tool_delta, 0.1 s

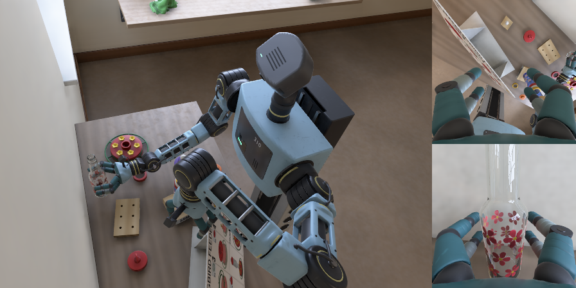R -350 1074 663, -88 -1 -47, -47 0 88, 72, tips 18 -45 131, 19 44 131, -19 44 131, -19 -44 131. L 11 754 369, 0 100 0, -81 0 58, 72, tips 19 44 131, 19 -44 131, -19 -44 131, -19 44 131. Base. Camera 1162, 8 77 63, 99 -10 0

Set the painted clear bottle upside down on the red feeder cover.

R499500517500499500501t500499500i500502500m500502500r500498500 L500500500500500500499t500500500i500500500m500500500r500500500 B500500500
